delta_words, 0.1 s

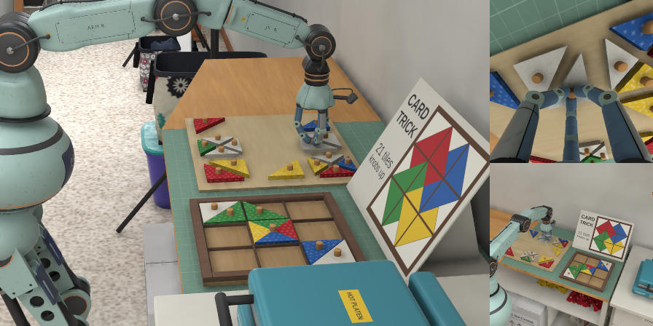R 186 807 1888, 0 100 0, -64 0 -77, 8, tips 0 -11 146, 11 7 146, -10 6 146. Base. Camera 842, 1 42 91, 100 -2 0

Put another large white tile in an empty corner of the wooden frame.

R up 18 near 1 close 8t500515492i483489488m518490488 B500500500
